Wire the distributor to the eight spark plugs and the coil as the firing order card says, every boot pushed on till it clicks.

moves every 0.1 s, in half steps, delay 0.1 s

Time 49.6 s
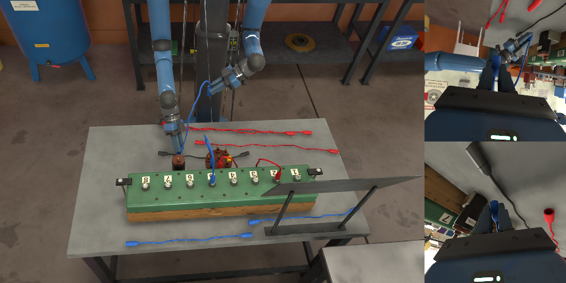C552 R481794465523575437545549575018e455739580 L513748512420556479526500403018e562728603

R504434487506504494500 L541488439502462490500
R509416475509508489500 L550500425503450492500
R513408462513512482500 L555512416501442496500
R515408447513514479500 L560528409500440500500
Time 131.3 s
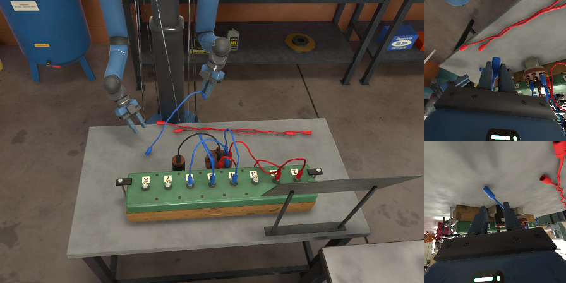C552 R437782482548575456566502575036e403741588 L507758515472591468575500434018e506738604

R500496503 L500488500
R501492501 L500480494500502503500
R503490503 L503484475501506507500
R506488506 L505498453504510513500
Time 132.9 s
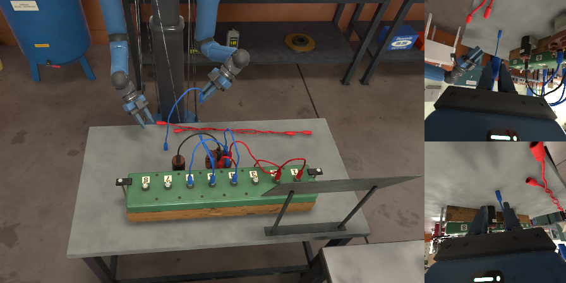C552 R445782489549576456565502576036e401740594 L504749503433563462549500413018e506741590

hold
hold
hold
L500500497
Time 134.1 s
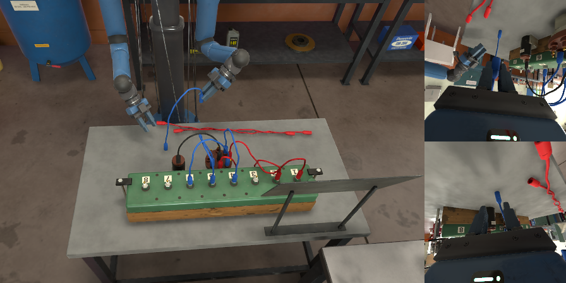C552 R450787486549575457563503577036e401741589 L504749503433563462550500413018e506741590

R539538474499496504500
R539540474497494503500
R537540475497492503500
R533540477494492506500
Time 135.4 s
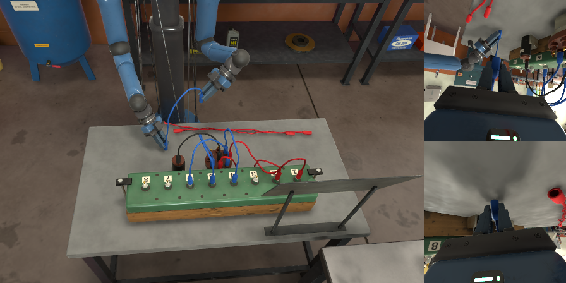C552 R463802476549576458554512583018e406742574 L504749503433563462550500413018e506741590

R500484500
R500476500
R500476500
R500480500
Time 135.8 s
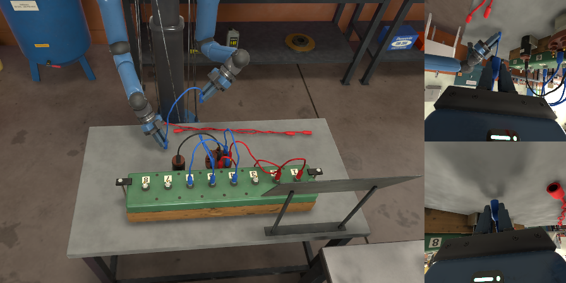C552 R463799476549576458554512583018e405742575 L504749503433563462550500413018e506741590

R500488500
hold
hold
hold
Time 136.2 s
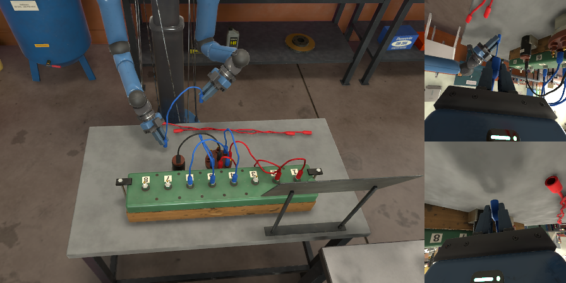C552 R463797476549576458554511583018e405742575 L504749503433563462550500413018e506741590

R501492501 L506494492499498501500
R501482501 L513488479499496501500
R506466500500502500500 L528486460500492500500
R513454496501504499500 L542484440500488500500
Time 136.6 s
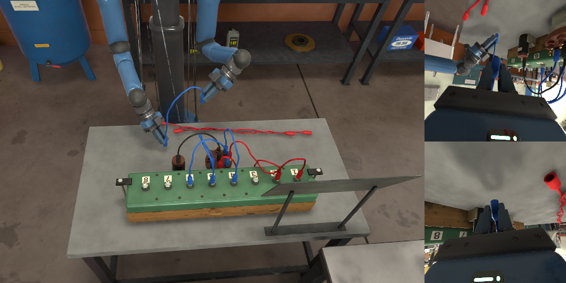C552 R464792476549576457555512583018e405742575 L507747498434563459552500415018e508742585

R528446492503508497500 L555480422499486501500
R545442490503514494500 L567478408499484501500
R557446487503518494500 L573476405499482501500
R561450486504520493500 L574472407497482500500
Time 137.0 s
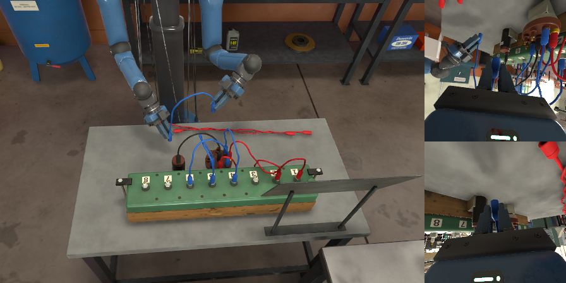C552 R471782475547576455562508578018e407742573 L519744482437562453560500420018e516741573

R561448486504520493500 L573472408499482501500
R560448487503518494500 L574474407499482501500
R558448486502518493500 L571478404500482500500
R558450486502520493500 L568482401500480500500
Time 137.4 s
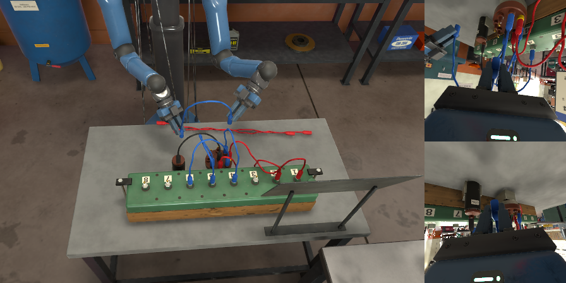C552 R484771471544575450573504569018e412740566 L535738461443561445570500429018e527737556

R563456484503520494500 L564488397501480501500
R567462483504522496500 L560494395501482501500
R570480486504526496500 L556500394501482501500
R570498486504528496500 L552508392503480500500
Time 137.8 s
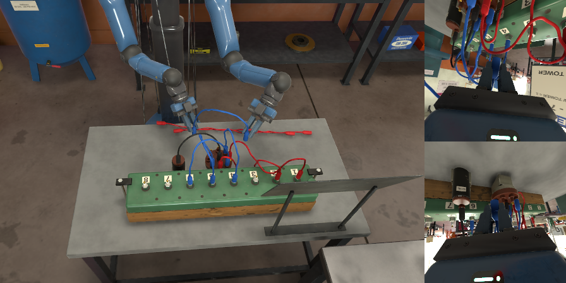C552 R500762467536575444585498553018e425736556 L550736435451561438580503440018e539726536

R563510473503522497500 L547518393503482500500
R552516459504514499500 L540530403501484499500
R538514453 L528554434501488499500
R525508454 L512572469501494499500
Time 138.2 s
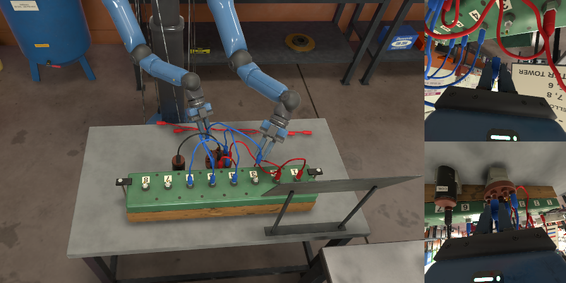C552 R512765459530576442591496542018e437730547 L558743415458562434586504449018e544714523

R515504464499500499500 L502566490
R509500475 L499548499
R506500486 L500528503
R504500493 L500514503
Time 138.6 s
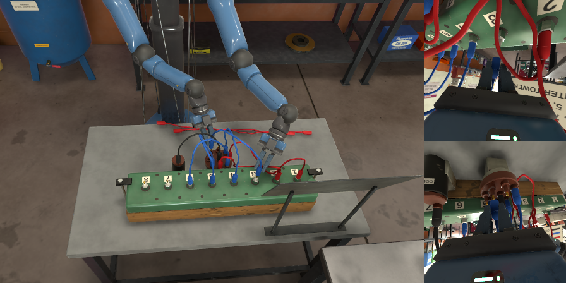C552 R515766453530576442591496542018e440726543 L559753413459563434586504450018e544713522

hold
hold
hold
hold
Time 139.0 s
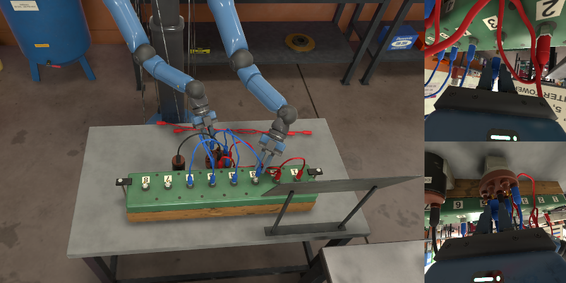C552 R515766452531575442591496542018e440726542 L559755413459563434586504450018e544713522

hold
R500500500500500503500
R499506501500502508500 L500506503501500499500
R497512503500502511500 L500512503500500497500
R497518503500500508500 L499518501
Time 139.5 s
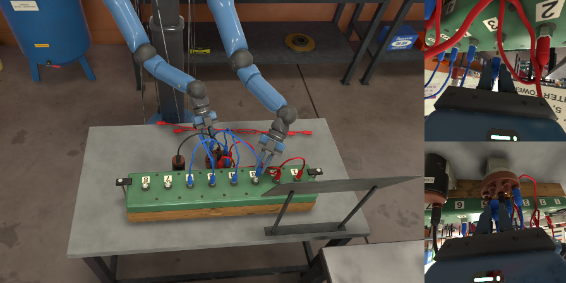C552 R515767452526577442591500541018e442725542 L559756414459563434586503450018e544713522

R499522501 L497524500
R499524501 L497528500
R499526501 L500528500
R497536503 L500528500
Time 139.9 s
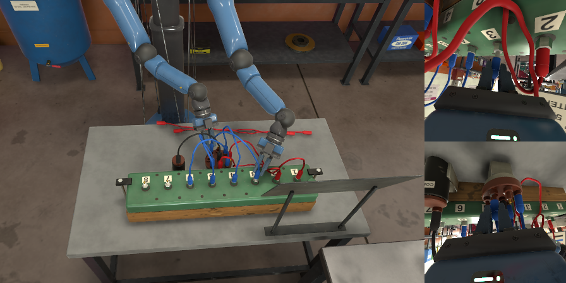C552 R515771452526576441591502542018e442725542 L558760414459563434586502449018e544713522

R496540504 L500534500
R494546503 L500542500
R491554503 L501548499
R490562501 L503554500
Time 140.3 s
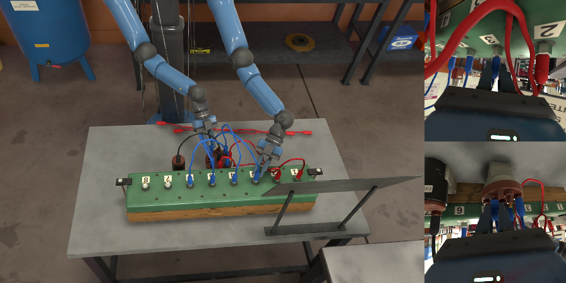C552 R515773452527574438591501542018e442725542 L558763414460561432586501450018e544712521

R490566501 L504556499
R489570500 L504560499
R487568498 L504564499
R487566498
